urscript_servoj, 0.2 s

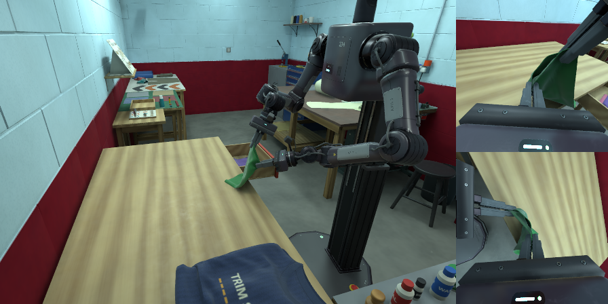R joints 17 15 -38 108 -68 -78 29, 451 -6 1020, 45 14 -88, 89 -17 43, 3. L joints 9 40 -80 102 49 -16 30, 437 64 959, 89 -32 -32, -34 -94 -2, 3. Torso joints 909. Base. Camera 686 994 1463, -11 -90 -42, -99 12 0
servoj([0.2988, 0.2635, -0.6703, 1.8913, -1.1934, -1.3593, 0.5058]) # right
rq_move(249) # right
servoj([0.1608, 0.7039, -1.4001, 1.7879, 0.8598, -0.2872, 0.5276]) # left
rq_move(249) # left
set_torso([0.909])
set_base([0.000, 0.000, 0.0000])

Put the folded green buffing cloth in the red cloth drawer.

servoj([0.2891, 0.3137, -0.6333, 1.9140, -1.1856, -1.2285, 0.4849]) # right
rq_move(255) # right
servoj([0.2094, 0.8255, -1.3973, 1.8665, 0.6941, -0.2894, 0.6013]) # left
rq_move(255) # left
set_base([0.000, 0.000, -0.0001])
